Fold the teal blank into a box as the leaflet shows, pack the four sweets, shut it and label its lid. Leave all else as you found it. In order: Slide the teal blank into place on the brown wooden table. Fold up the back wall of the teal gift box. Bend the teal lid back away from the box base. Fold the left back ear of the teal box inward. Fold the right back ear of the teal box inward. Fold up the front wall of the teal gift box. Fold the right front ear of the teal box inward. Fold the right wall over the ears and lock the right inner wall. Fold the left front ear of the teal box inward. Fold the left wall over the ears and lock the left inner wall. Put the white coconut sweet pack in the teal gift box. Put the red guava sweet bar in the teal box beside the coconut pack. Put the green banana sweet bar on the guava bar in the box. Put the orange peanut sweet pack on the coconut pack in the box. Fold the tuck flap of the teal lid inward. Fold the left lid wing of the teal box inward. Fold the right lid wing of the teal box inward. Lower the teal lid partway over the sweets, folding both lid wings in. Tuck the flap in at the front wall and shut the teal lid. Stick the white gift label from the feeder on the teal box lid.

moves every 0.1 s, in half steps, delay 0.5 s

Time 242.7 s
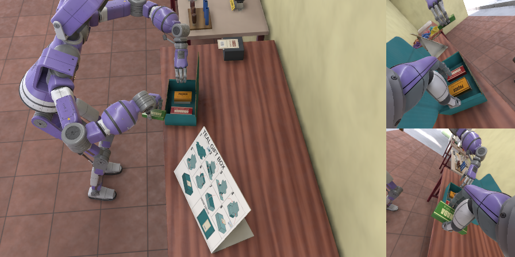C552 R447849554501600502521498598040t515517625i521572626m505572625r487571621e383812490 L473866630499600496497504600069t515495624i521411625m504411625r488411622e420813703

R552542577500492498500
R550540573500492500500 L502500500
R543542564500492500500
R532550545
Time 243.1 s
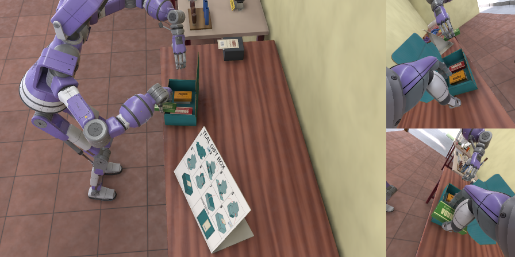C552 R459859573500600502514498599040t515517625i521572626m505572625r487571621e403821505 L471860649498600493480506598069t515495624i521411625m504411625r488411622e408810717

R520560524500498498500
R511578513e504526524
R507590509
R506570504
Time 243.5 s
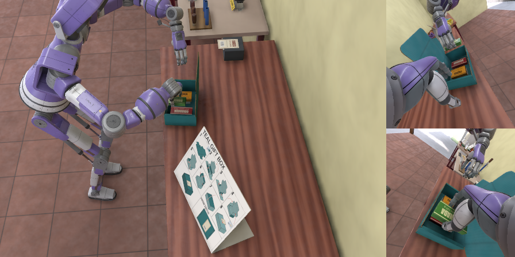C552 R470869589499600502508498600040t515517625i521572626m505572625r487571621e414827521 L472861652499600493476506597069t515495624i521411625m504411625r488411622e407810718

R502544502
R502520498
R500506498
R500498500
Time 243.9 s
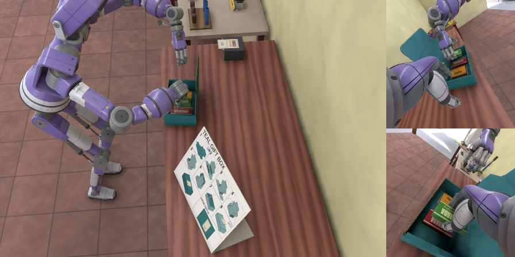C552 R474883595500600502506498600040t516517625i521572626m505572625r487571621e416833528 L472861652499600493476506597069t515495624i521411625m504411625r488411622e407810718

hold
hold
hold
hold
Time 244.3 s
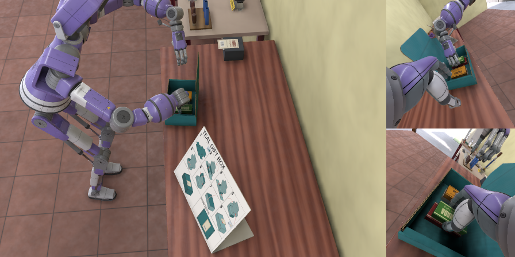C552 R474892595500600502506498600040t516517625i521572626m505572625r487571621e415835530 L472860652499600493476506597069t515495624i521411625m504411625r488411622e407810718

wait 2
Rt500508499i500495499m500498500r500499500
Rt500499500i500499500m500499500r500499500
Ri500501500m500501500r500501500
Rt500499500i500502500m500502500r500502500
Rt500499500i500503500m500503500r500503500
Rt500498500i500503500m500503500r500503500
Rt500495500i500508500m500507500r500508500
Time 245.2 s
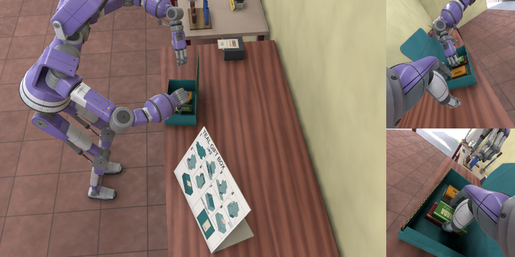C552 R474892595500600502506498600041t516516625i521572626m505572625r487572621e415835530 L472861652499600493476506597069t515495624i521411625m504411625r488411622e407810718

Rt500498500i500506500
Rm499504500
Rr501502500
hold
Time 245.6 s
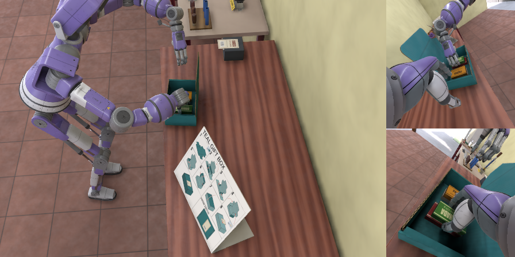C552 R474892595500600502506498600046t516514625i521575626m505575625r487574621e415835530 L472861652499600493476506597069t515495624i521411625m504411625r488411622e407810718

hold
R500488498
R498464498
R498444498
R494434496
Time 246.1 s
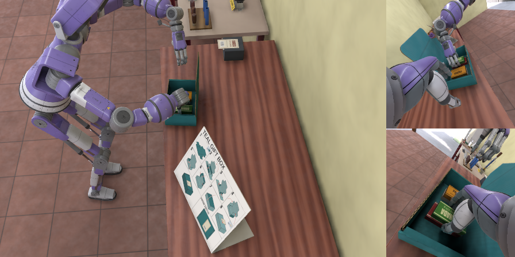C552 R474892595500600502506498600054t515512625i521581626m504581626r488582621e415835530 L472861652499600493476506597069t515495624i521411625m504411625r488411622e407810718

R495432494
R495430494
R496446496
R496474500
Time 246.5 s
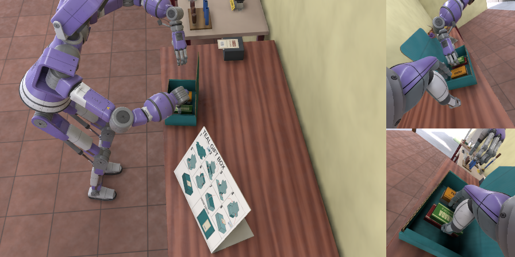C552 R474885595500600502506498600054t515512625i521581626m504581626r488582621e416833528 L472860652499600493476506597069t515495624i521411625m504411625r488411622e407810718

hold
R500500500
hold
R498478504502508500500t500505500i500495500m500495500r500495500e499486490 L501502494498492500500t500499500r500504500
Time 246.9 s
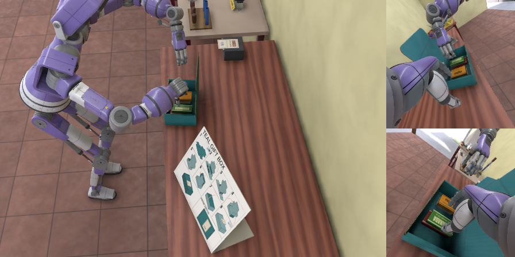C552 R473871594501600502506498600054t515512625i521581626m504581626r488582621e416828524 L472860652499600493476506597069t515495624i521411625m504411625r488411622e407810718

R495440512504522498500e494474475 L500508482494476497500t501490500i500505500m500503500
R493414515508534497500t499505500i500495500m500495500r500495500e491468467 L498514474492466495500t500498500i500502500m500502500r500501500
R491412513510538495500t499505500i500494500m500495500r500495500 L498518472492462495500t500494500i500504500m500502500r500502500
R495414512510538495500t500505500i500494500m500495500r500495500 L501520470493462493500t501483498i500511499m500507499
R499422508508538495500t500504500i500494500m500495500r500495500 L503522468493464493500t500497500i500502500m500501500
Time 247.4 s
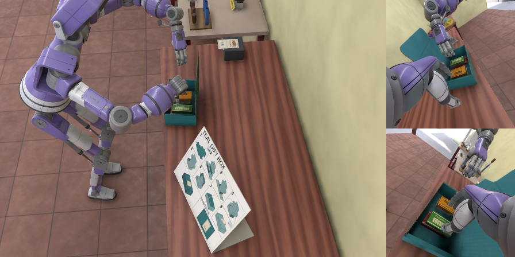C552 R472869594500600503508497600052t516513625i521580626m504580626r488581622e416826523 L472861652499600493474507596069t515495624i521411625m504411625r488411622e407810718

R503426506509538493500t500505500i500494500m500494500r500495500 L503524468491464493500t500505500i500498500m500501500
R505432506509538493500t500505500i500494500m500495500r500495500 L505528466493462491500
R510436505507538493500t500506500i500494500m500494500r500495500 L509530463493462491500
R514444505507538493500t500506500i500493500m500494500r500495500 L517532463495464492500
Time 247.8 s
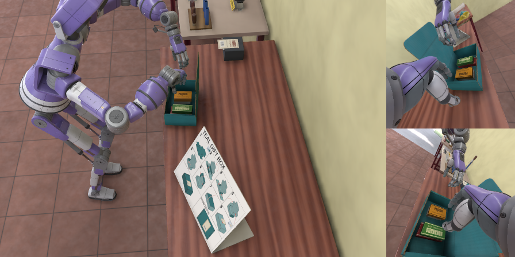C552 R471851597505600508533491594038t515519625i521572626m504573626r488574622e414820517 L472864646505599488450513586054t515485624i521418625m504415625r488415622e403810720

R518448506507538493500t500506500i500493500m500494500r500495500 L518526471495470494500t500501500
R520454506505538492500t500506500i500493500m500494500r500495500e513476511 L509512487
R524458506505538492500t500506500i500493500m500494500r500495500e517476517
R528464506505538492500t500506500i500493500m500494500r500495500e518480522
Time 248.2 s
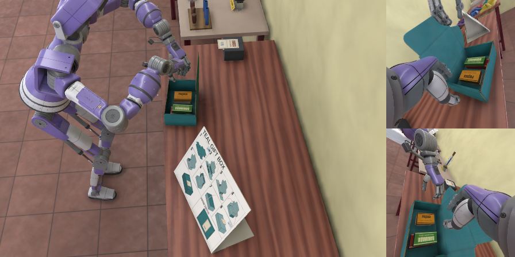C552 R473836598513599511557483580026t515525625i521565626m504566626r488567622e414814514 L473870638514598485430520569059t515490624i521416625m504416625r488415622e404814719

R531470509505538492500t500506499i500494499m500494499r500495500
R537474509505540492500t500506499m500494499r500495500
R541478514504540494500t500506500m500496500r500495500
R543484516503538494500r500495500
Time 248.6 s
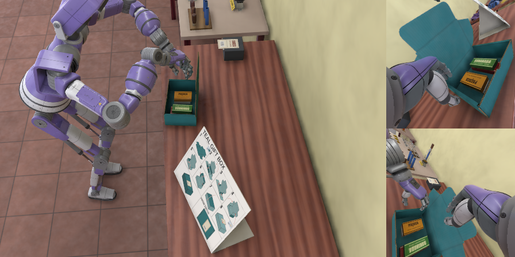C552 R477826599522597510576477560010t515532625i521556626m504558626r488561622e416810517 L476873634519597485422524558059t515490624i521416625m504416625r488415622e406819717

R547490518503538494500t500505500r500496500
R552494523504538494500t501509497i499494498m500497499
R556500527506538495500t502520491i499487495m501494497
R560504529506538497500t501511495i499492497m500497498
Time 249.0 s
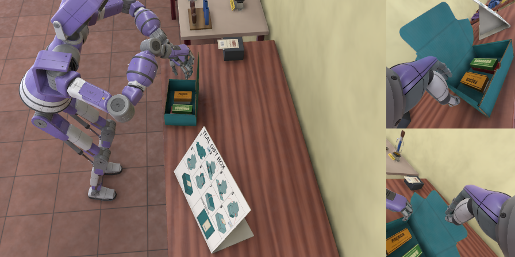C552 R485820601529596506589471535000t515539624i521551625m504551625r488555622e421807524 L476873635519597485423524559059t515490624i521416625m504416625r488415622e405819717

R548504524504530496500t500502499i499497499m500500499e518488566
R523502512502516496500i499497499
R506500503500504498500i500497499 L500500500
Rm500499500
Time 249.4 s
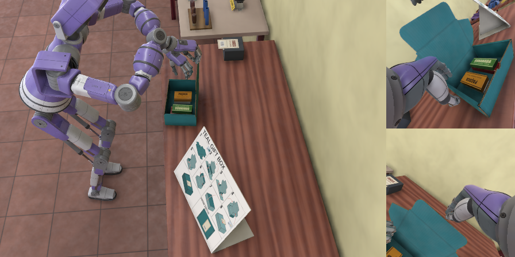C552 R496818606533594501594467508000t515543624i521551626m504549625r488551622e427805538 L476873635519597485423524559059t515490624i521416625m504416625r488415622e405819717

hold
hold
hold
R500502500 L502502500
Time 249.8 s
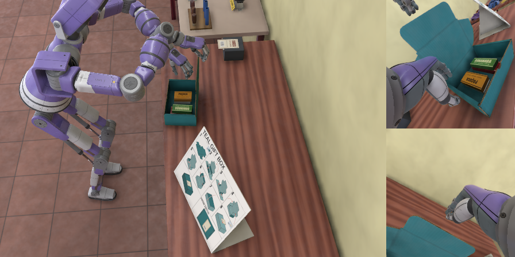C552 R503819609534594498594466494000t515542624i521551626m504550624r488551622e430804546 L476873635519597485423524559059t515490624i521416625m504416625r488415622e405819717

hold
hold
Rt500503499
R500500500
R502504498 L502504498500498500500
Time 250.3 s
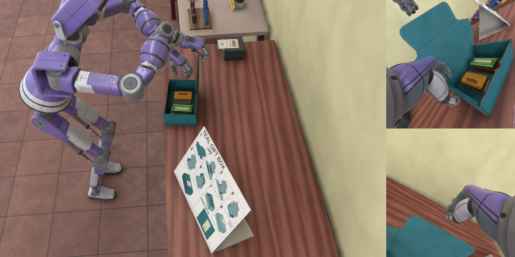C552 R503819609534594498594466495000t515542624i522551626m504549625r488551622e430804546 L476873635519597485423524558059t515490624i521416625m504416625r488415622e406819717

R512522497 L518532496
R522542496 L533558491500496500500e520526472
R529552494 L527558492500494500500
R523548494 L512538495500492498500
R490530497 L500522498r499499500
R462510501
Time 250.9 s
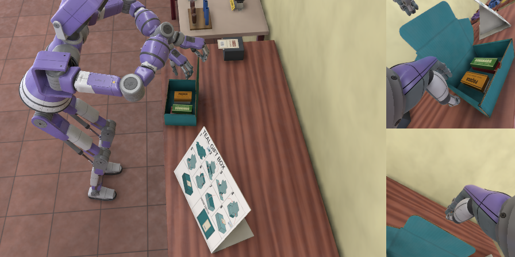C552 R503819609534594498594466495000t515542624i522551626m504549625r488551622e430804546 L476874635519597485422524558059t515490624i521416625m504416625r488415622e406820716

R450498504500502500500e496502480
R448500504500502500500e496500480
R448502504
R445506505500500498500 Lr500501502
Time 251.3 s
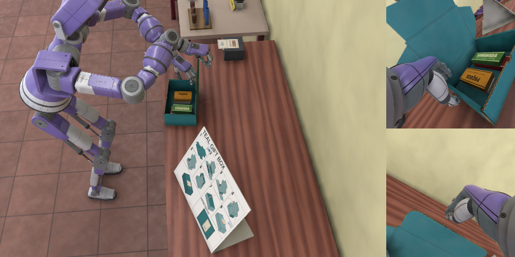C552 R507830608534594498594466495000t514542624i522551626m504549625r488551622e429810546 L482883633522597486420526555059t515490624i521416625m504416625r488415621e408826712

R445514505500500496500
R450524504499500494500 Lr499502501
R455534504499500492500
R462544503499500492500i500497499e491524487 Lr499505500
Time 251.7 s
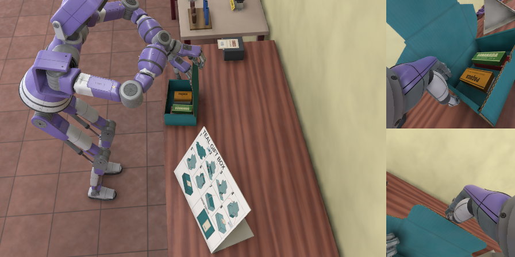C552 R496830608535594498593465494000t515542624i522551626m504549625r488551622e428811542 L481883633523596486421527554059t515490624i521416625m504416625r488414621e408826712

R474554502499500492500t500501499 Lr499506500
R488558501
R504562500t501511495i498490496m501496498 Lr499507500
R518558498498500500500t503522489i497483492m501492496 Lr499508500
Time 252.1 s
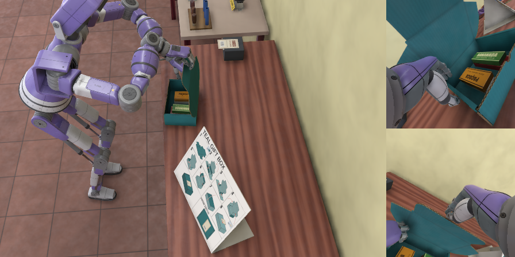C552 R485832609539592498592461494000t515543624i522552626m504550625r488551622e426815539 L481883633524596486421528554059t515490624i521416625m504416625r488412622e407827712

R518542498t504527485i497479490m501490495 Lr500508500
Lr500508500
hold
Lr500509500
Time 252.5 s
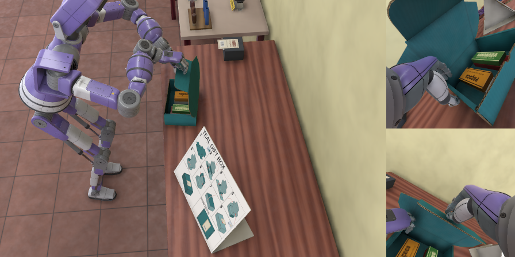C552 R480840610544590498590456494000t515545622i522553626m504550625r488551622e425819538 L481883633524596486421528554059t515491624i521416625m504416625r487412622e407827712

R506514497
R504508496500500504500t505525486
R494482497499498506500t504515492i498488494m500497497r499504500e504482496 Lr501510500
R482452500499496510500t501494500i500506500m499509501r499511500e508466495 L497512506501498508500t501499500
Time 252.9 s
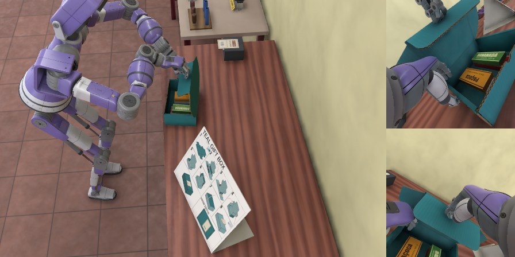C552 R482846610545589498589455494000t514548621i522551625m505550625r488551622e424823538 L481883633523596486421527555060t515491624i521416625m504416625r487413621e408826712

R466434503498488518500t500479502i501514501m499514501r500510500e509458493 L489488509t501498500
R453434506500482524500t500478503i501514502m499510501r500511500e505458488 L483464515499496510500r500510500
R456458502500484520500i500511500m500510500r500507500 L488456527497494512500t500499500r500504500
R462488497501486514500t500492501i500504499r500505500 L494468544495490516500t500501500r500495500
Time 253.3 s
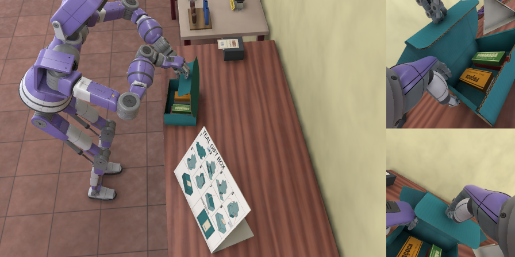C552 R481847609544590498589456494000t514548621i521551626m505550625r488551622e424823538 L482883632523596486421527555060t515491624i521416625m504416625r487413621e408826712

R461530491501484512500t501498500 L501480562492486523500r500493500
R457562484501480510500t501500500m500501500 L506480575490482527500
R454580478501476510500 L509480579488482527500r500497500
R454584476503474510500t501501501i499499500e453538436 L510480571490484525500
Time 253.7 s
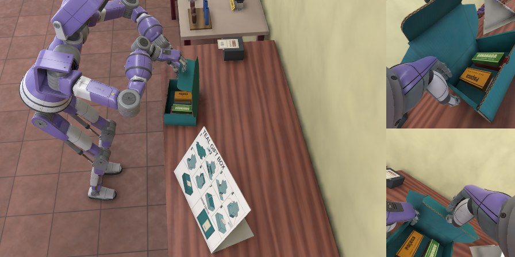C552 R473833610532595501595468503019t514530623i522565627m503562626r487564622e425814535 L479878635519597486419524553059t515490624i521416625m504416625r488423621e407822715

R458592472501472510500e447534433 L517480554492488519500
R469590469501470512500e445528437 L530480529493494511500
R477590466501468514500t500501500e445520441 L555476515494496505500
R481590464499468514500e448514449 L576468506494498501500e545492468
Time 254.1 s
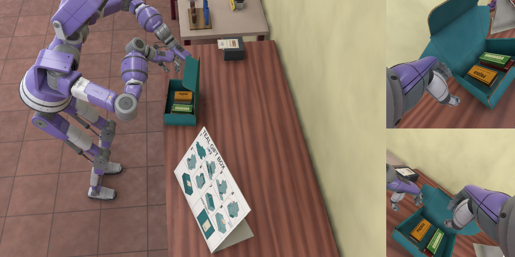C552 R465839608525597505596475514026t514526624i522567626m504567625r487567622e422818529 L479874646507598482411514544060t515491624i521416625m504416625r488416621e403816719

R488590473499476510500e459516466 L564472497
R491588483501484506500 L541480487498500498500
R495566492500492504500 L515488471
R498540498 L495492461
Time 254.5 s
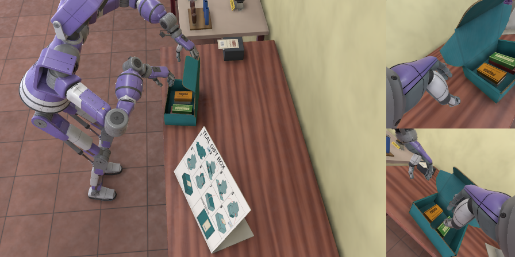C552 R455860602514599510592483536025t515527625i521566626m504567625r487567622e408827513 L484869658495597475407504535060t515491624i521416625m504416625r488415621e404813720

R500522500 L479496468
L467502485500500498500
Ri501503501 L456506496498500498500
Ri501504501 L448510498498500496500i501500500
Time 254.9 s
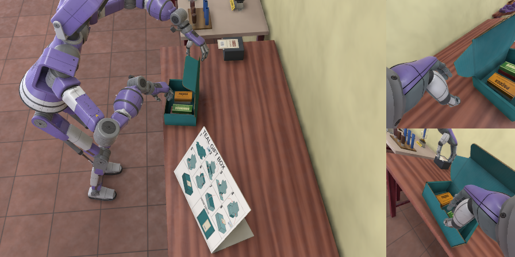C552 R452879597506599511586489550024t515527625i521566626m504567625r487567622e402831508 L496864656495596472406505535060t515491624i521416625m504416625r488415621e411812714

L447514491498500496500
Ri501505502 L449518482498500496500
R496518498 L457520468501500494500i501502500
Ri501506502 L468518457501498492500
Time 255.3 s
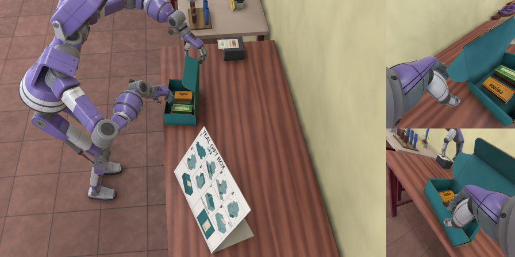C552 R453880597507599512585488551023t515527625i521564624m504567625r487567622e401831508 L490863651496596472406506535060t515491624i520415625m504416625r488415621e408811717

L483510444498492496500i501502501
Ri500506502 L495502439496490500500i501502501e526514478
L502500456496494500500e522506482
L504500482498498500500
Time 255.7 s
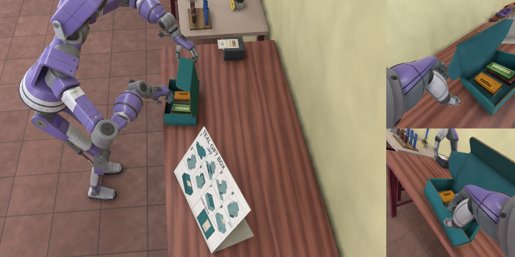C552 R453880597507599512585487551023t515527625i521564624m504567625r487567622e401831508 L480865649500596471406511534061t515491624i521414625m504416625r488415621e402813721

Ri501506502 Li501498500
hold
Ri501507503
Rt500497500i501510502m500502500r500503500 L502502504i501498500
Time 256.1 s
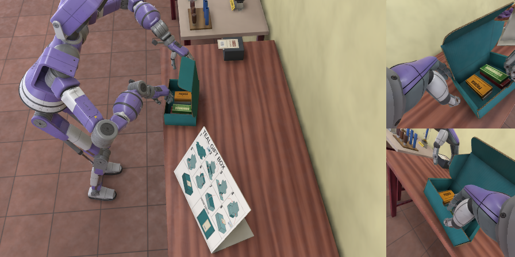C552 R453880597507599512585487550024t515527625i521565625m504567625r487567622e401831508 L476867639505595470405514529059t515491624i521417626m504416625r488415621e404815719

Rt500492500i501517502m500508500r500508500 L495504532
R498516498t500486500i501525500m500513500r500512500 L487506559i501498499
R497496492t500485500i501531499m500515500r500513500 L475508556502506500500
R500474478500502504500i501531498r500510500 L467510535506510501500
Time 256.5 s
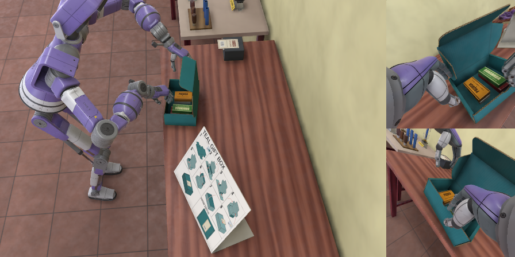C552 R453880597507599512585487550024t515527625i521565625m504567625r487567622e401831508 L476867637505595470405514528059t515491624i521417626m504416625r488415621e405815718

R512464457504506504500i500508499 L454514518508516499500i499500500
R520476433505510506500i499491501 L443516507510520499500
R527486416505514506500i499487501 L447514491510518499500i499501501
R534490407507514507500e459462458 L460510471508516499500
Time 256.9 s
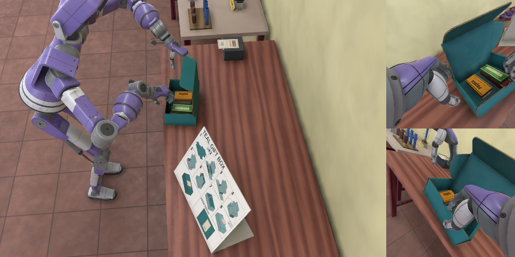C552 R452880596507599512586488551045t515517625i521577626m504577625r487577622e400831507 L474867645505595470405514528061t515491624i522415625m504416625r488415621e398813723

R539492401509516507500i500496500e459460460 L467510443508518497500i500501500
R537492401509516507500 L466510423510518497500
R534490403507516507500 L465510413510520497500e551518464
R536490405507516507500 L467510415510520495500e554518458
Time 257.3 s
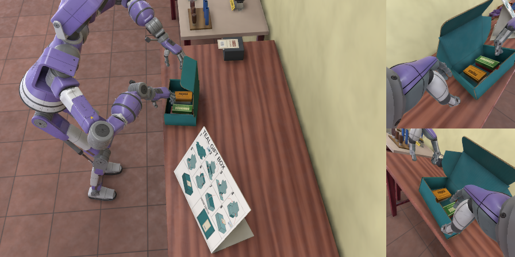C552 R455875586504599514588490546063t515509625i521591625m504584625r487584622e395824500 L464870649503597475409513540061t515491624i521415625m504416625r488415621e393812727

R541488421507514507500 L470510423508518495500e548520460
R545486446506510504500 L477514440506514497500
R561476469504510502500 L485528463504508498500
R575472486504510502500 L493542483502504500500
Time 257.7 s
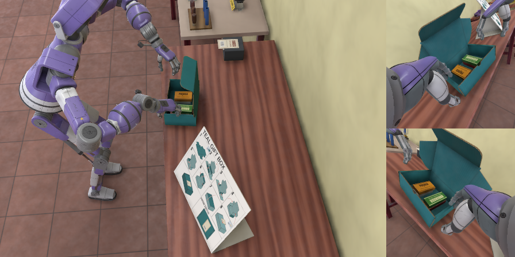C552 R462873565501598520593492535060t515509625i521584625m504584625r487584622e386817493 L456872636502598482416512552060t515491624i521416625m504416625r488415621e400816722

R576470498504508502500 L498542496
R566472508502506500500 L500534500
R538480525 L498524502m500499501
R515488539500504498500
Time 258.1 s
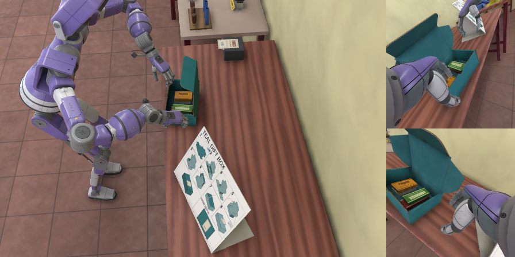C552 R470870552499597525596494526060t515509625i521584625m504584625r487584622e385815492 L451874623504599487423511562060t515491624i521416625m504416625r488415621e407819716

R493496538 Lm500498503
R478500528 Lm500497503
R461504515500500498500 Lm499497504
R449508512502500496500e464494475
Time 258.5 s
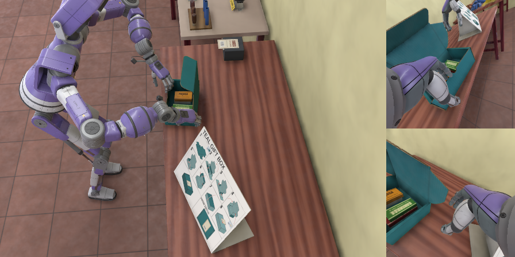C552 R486863551499596528598495520060t515509625i521584625m504584625r487584622e397815499 L451881620505599487424512564059t515491624i521416625m504417623r488415621e407824713

R446514516502500496500 Lm499496505
R448520524501498494500
R457522536499500494500i501497500 Lm500495504
R472520548499504494500 Lm500494504
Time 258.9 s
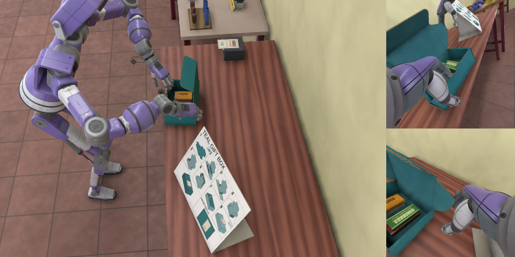C552 R483862558500596528598494519060t515509625i521584625m504584625r487584622e396816498 L450881620506599486424513564059t515491624i521416625m504417623r488415621e407824713

R491514559501508494500i501497500
R507504559504510496500 Lm500493504
R512490519
R515480469500500502500 Lm501493503
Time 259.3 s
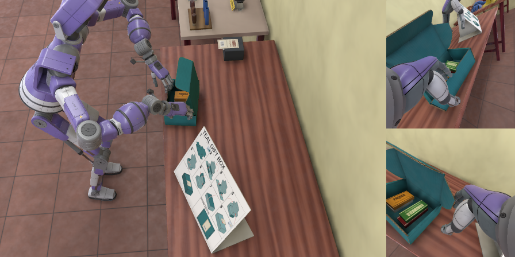C552 R472865562505596528598489519061t515509625i520586625m504584625r487584622e389816494 L450880620506599486424514564059t515491624i521416625m504418625r488415621e407824714

R525470442498494502500 Lm500492503
R533470447498490504500 Lm500492503
R525480466i500501500
Lm500492503
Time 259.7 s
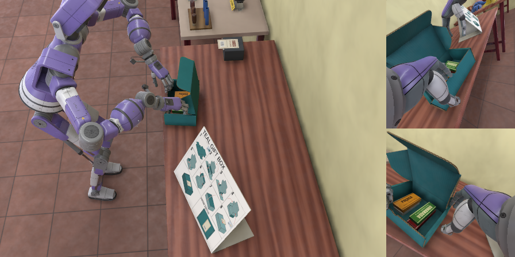C552 R470867573510595529598486513059t515509625i521583625m504584625r487584622e393821497 L450880620507599486424514564059t515491624i521416625m504417625r488415621e407824714

Lm500491503
hold
Lm500491503
hold
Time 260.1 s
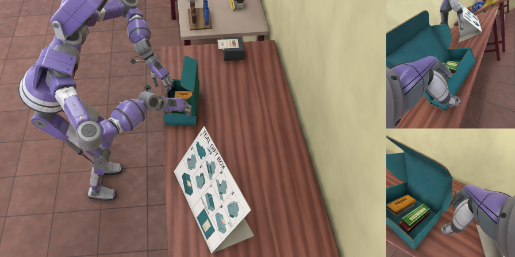C552 R474862563508596528598487516059t515509625i521583625m504584625r487584622e391816495 L450880620507599486424514564059t515491624i521416625m504417625r488415621e407824714

R504504498 Lm500490503
hold
R504504498
hold
Lm500489502
hold
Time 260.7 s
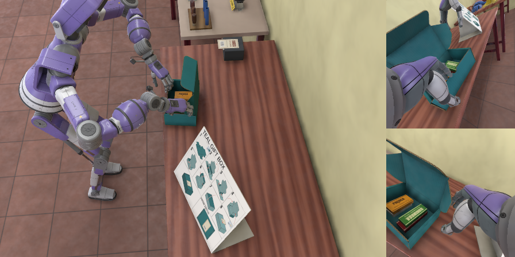C552 R475861562507596528598488517060t515509625i521584625m504584625r487584622e391816495 L450880620507599486424514564060t515491624i521416625m504417625r488415621e407824714

R508500497506498501500 L502508504
R517498491520498504500 L503480510501500508500m500489503
R523498486530498505500e496496498 L512464523495498510500
R525496484534498503500 L523458538485494511500m500505499
R525494486532498503500 L532470553477492514500m500509498
